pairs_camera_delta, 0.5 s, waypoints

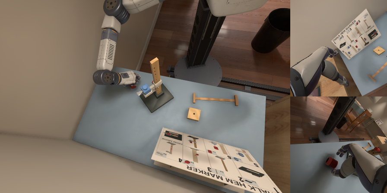R -81 -83 858, 14 34 93, 87 -48 5, 53, tips 15 13 124, 24 81 126, 6 81 125, -10 40 66, -21 39 59. L 470 -37 417, 13 34 93, 37 -89 28, 96, tips 15 12 123, 21 -106 124, 4 -106 125, -13 -107 122, -28 -104 102. Base. Camera 1576, -13 -34 -93

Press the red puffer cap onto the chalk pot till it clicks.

R: position x=+2 y=+6 z=+19 rotation rx=+0.0 ry=+0.0 rz=+0.1 grip=+1 thumb thumb_x=+0 thumb_y=+0 thumb_z=+0 index index_x=+0 index_y=+1 index_z=+0 middle middle_x=+0 middle_y=+1 middle_z=+0 ring ring_x=+0 ring_y=+0 ring_z=+0 little little_x=+1 little_y=+0 little_z=+0 | L: position x=+0 y=+1 z=+0 | base forward=+0 left=+1 turn_left=+0.0
